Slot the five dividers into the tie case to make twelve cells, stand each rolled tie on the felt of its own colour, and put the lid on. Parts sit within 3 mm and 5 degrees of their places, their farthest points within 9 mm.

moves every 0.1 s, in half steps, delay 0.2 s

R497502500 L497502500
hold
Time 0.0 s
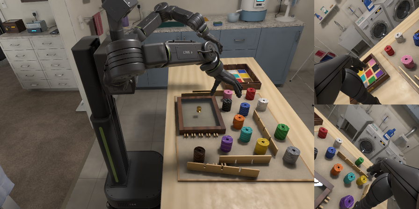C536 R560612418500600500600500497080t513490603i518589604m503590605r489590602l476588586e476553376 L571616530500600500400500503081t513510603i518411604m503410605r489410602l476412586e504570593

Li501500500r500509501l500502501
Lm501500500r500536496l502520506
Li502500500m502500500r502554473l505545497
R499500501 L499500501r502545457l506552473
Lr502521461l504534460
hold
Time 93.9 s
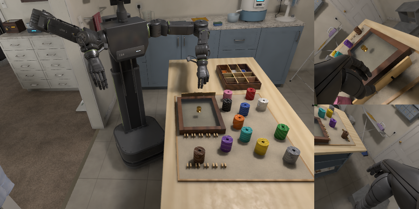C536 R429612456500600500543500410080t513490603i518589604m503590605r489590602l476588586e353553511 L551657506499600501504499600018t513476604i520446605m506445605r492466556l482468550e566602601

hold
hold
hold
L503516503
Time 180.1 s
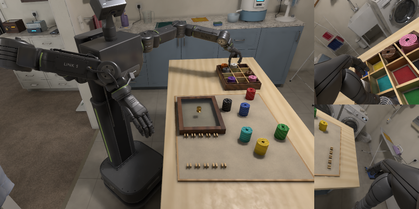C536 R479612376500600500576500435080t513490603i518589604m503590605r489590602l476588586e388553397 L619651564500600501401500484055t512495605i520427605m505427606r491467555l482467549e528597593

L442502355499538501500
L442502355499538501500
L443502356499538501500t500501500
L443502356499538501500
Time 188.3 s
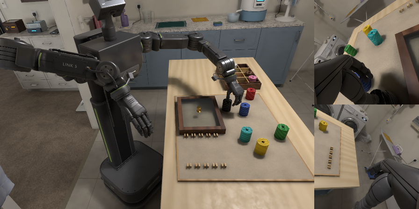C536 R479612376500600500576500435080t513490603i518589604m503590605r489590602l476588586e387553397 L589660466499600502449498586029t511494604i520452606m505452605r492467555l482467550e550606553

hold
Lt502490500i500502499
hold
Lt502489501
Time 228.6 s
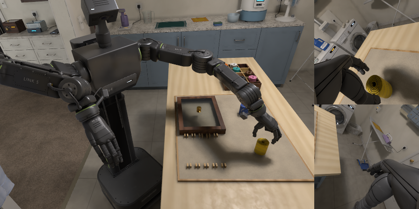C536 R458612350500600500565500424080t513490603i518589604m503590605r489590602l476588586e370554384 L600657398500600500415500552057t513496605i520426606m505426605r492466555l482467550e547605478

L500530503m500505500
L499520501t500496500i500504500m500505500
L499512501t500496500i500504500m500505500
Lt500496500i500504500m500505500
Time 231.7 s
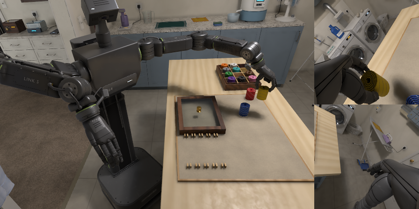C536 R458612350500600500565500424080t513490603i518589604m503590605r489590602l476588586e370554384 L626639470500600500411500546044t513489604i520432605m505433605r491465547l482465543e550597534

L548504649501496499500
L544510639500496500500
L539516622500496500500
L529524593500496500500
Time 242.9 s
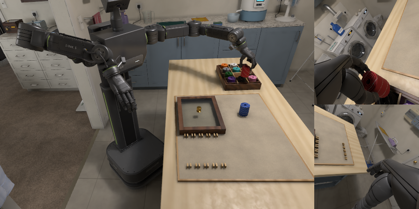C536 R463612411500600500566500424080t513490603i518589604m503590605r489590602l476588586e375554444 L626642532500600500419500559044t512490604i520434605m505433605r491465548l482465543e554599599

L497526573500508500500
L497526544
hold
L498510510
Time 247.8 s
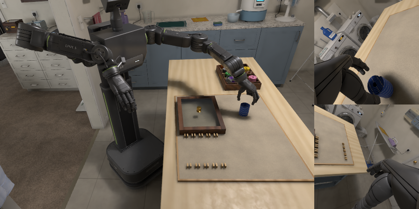C536 R463612411500600500566500424080t513490603i518589604m503590605r489590602l476588586e375553444 L604656463500600500415500552057t512496605i520426605m505426605r492467555l482467550e554605544

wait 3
L500500503
hold
hold
L501512504
L503522506
L503532506
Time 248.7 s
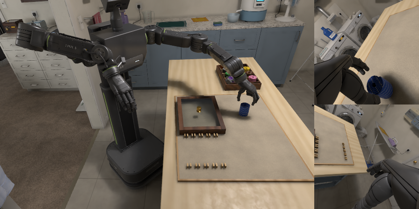C536 R463612411500600500566500424080t513490603i518589604m503590605r489590602l476588586e375553444 L604656462500600500415500552057t512496605i520426605m505426605r492467555l482467550e554605544

L503536506t500498500i500502500m500503500
L501534504t500495500i500505500m500505500
L500530503m500505500
Lt500496500i500505500m500505500
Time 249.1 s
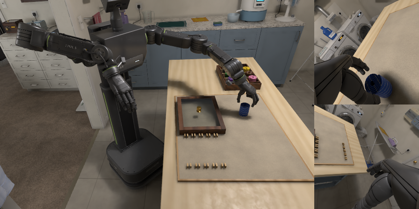C536 R463612411500600500566500424080t513490603i518589604m503590605r489590602l476588586e375553444 L605660463500600500415500552055t512495605i520427605m505427605r492467555l482467550e554607544

Lt500496500i500505500m500505500
Lt500496500i500505500m500505500
Lt500499500i500501500m500501500
Lt501494500i499502500m500502499r500500499l500500499
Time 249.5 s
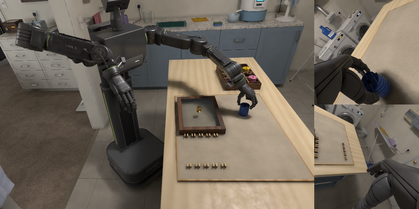C536 R463612411500600500566500424080t513490603i518589604m503590605r489590602l476588586e375553444 L605663463500600500415500552045t512491605i520433606m505433606r492467555l482467550e554608544

Lt501489499i499504500m500504499r500500498l500500498
Lt501487499i499505500m500505499r500500497l501500498
Lt501487498i500507499m500507498l501500498
L499500501m500507499r500500498l501500498
L499486501r500500498
L500468503r500500498l500500498
L502436511
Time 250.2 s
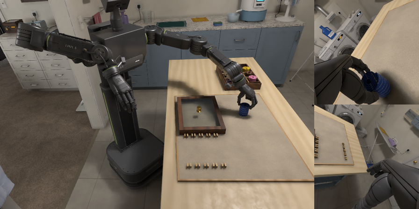C536 R463612411500600500566500424080t513490603i518589604m503590605r489590602l476588586e375553444 L605663463500600500415500552044t513490604i520433605m505434605r492467552l483467547e554608544

L505412523r500500498l500500498e514454530
L514400550e521448557
L524402582500498500500
L533424612t500487499r500499498l500499498
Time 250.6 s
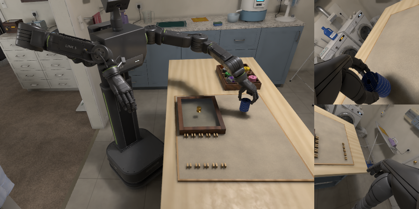C536 R463612411500600500566500424080t513490603i518589604m503590605r489590602l476588586e375553444 L606654465500600500415500552044t513490604i520433605m505434605r492467550l482467545e555605546

L539450633501496501500
L543474646501496501500
L544488650500496500500
L544496653500496500500
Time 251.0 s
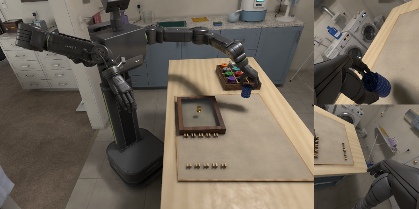C536 R463612411500600500566500424080t513490603i518589604m503590605r489590602l476588586e375554444 L611642483500600500414500551044t512490604i520433605m505434605r492466548l482466543e559599564

L544500653500496500500r500499500l500499500e493492616
L544500653501494501500
L545500652
L545500652501494501500
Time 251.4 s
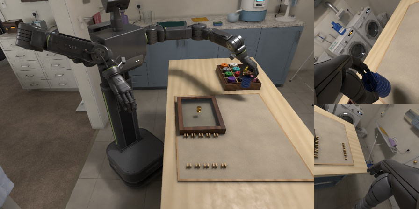C536 R463612411500600500566500424080t513490603i518589604m503590605r489590602l476588586e375554444 L619642506500600500413500549044t512490604i520433605m505434605r492465548l482465543e558598582

L545500652r499499499
L544500653500496500500
L544502653500496500500
L545500652500496500500
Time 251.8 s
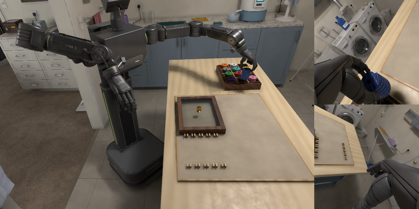C536 R463612411500600500566500424080t513490603i518589604m503590605r489590602l476588586e375554444 L625642525500600500412500547044t512490604i520433605m505434605r491465547l482465543e556598592

L544500650500494500500
L544500650
L544500650501494499500
L545500652
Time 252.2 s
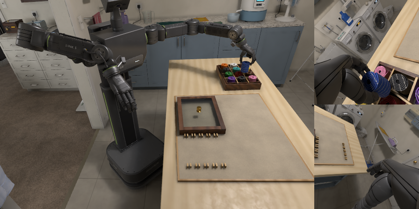C536 R463612411500600500566500424080t513490603i518589604m503590605r489590602l476588586e375554444 L633642551499600500411499545044t512490604i520433605m505434605r491464547l482465543e551598605

L544504650501496499500
L539510639
L534516622500496500500
L525526591501496499500
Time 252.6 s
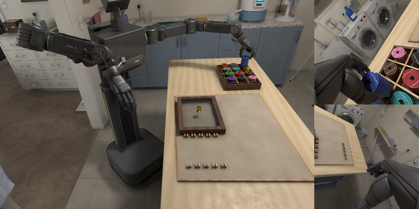C536 R463612411500600500566500424080t513490603i518589604m503590605r489590602l476588586e375554444 L639642571500600500410500543044t512490604i520433605m505434605r491464547l482465543e549598608

L515528560501496499500
L509524533
hold
L500506506t502487498i499506499r500499500
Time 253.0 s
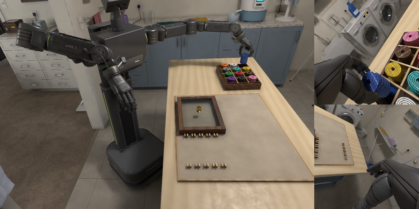C536 R463612411500600500566500424080t513490603i518589604m503590605r489590602l476588586e375554444 L643645584500600500409500542044t512490604i520433605m505434605r491464547l482465543e550599608

hold
hold
hold
hold
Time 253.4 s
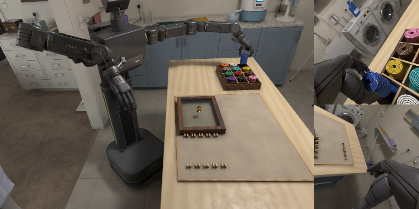C536 R463612411500600500566500424080t513490603i518589604m503590605r489590602l476588586e375554444 L643647585500600501409500541044t513490604i520433605m505434605r491464547l482465543e550599607

L497500500
L496500498
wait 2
Lt500487499
hold
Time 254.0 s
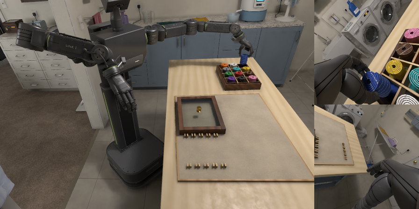C536 R463612411500600500566500424080t513490603i518589604m503590605r489590602l476588586e375554444 L643647585500600501409500541044t513490604i520433605m505434605r491464547l482465543e550599607

hold
L499512501
L500528500
L500552500
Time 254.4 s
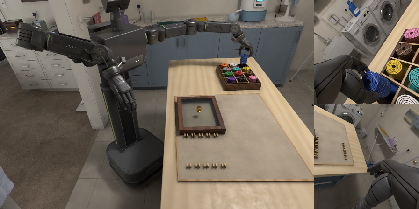C536 R463612411500600500566500424080t513490603i518589604m503590605r489590602l476588586e375554444 L643647585500600501409500541044t513490604i520433605m505434605r491464547l482465543e550599608

L500568500
L499572501
L498566504
L497552503
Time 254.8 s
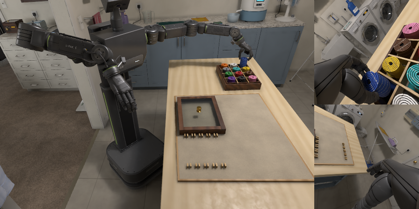C536 R463612411500600500566500424080t513490603i518589604m503590605r489590602l476588586e375554444 L643654585500600501409499541044t513490605i520433605m505434605r491464547l482465543e550601606

L499540501t499490499i500505500m500505499
L497526500499500499500t500497500i500502500m500502500
Lt500501500i500499500m500499500
Lt501501500i500499500m500499500
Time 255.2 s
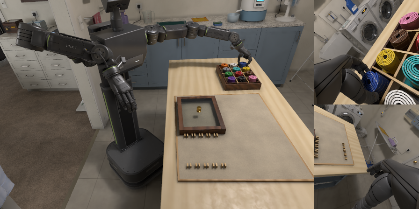C536 R463612411500600500566500424080t513490603i518589604m503590605r489590602l476588586e375554444 L644662585500600501409500541044t512490605i520433605m505434606r491464547l482465543e551604604

L499502501t500501500i500498500m500498500
Lt500502500i500497500m500497500
Lt500504500i500496500m500496500
Lt500503500m500495500r500501501l500501501
